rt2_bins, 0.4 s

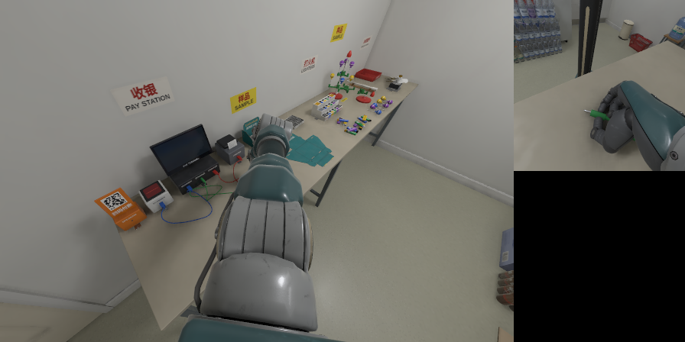R 55 -568 816, -40 4 -92, 12 99 -1, 1, tips 18 34 106, 18 57 107, 7 44 67, -10 41 60, -21 41 54. Base. Head -83 48. Camera 60 -86 1545, 8 -67 -74, -99 -12 0

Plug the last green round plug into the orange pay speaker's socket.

0 128 128 146 128 128 128 255 128 130 128 129 126 127 128 128 126 128 129 126 128 129 127 128 128 128 128 128
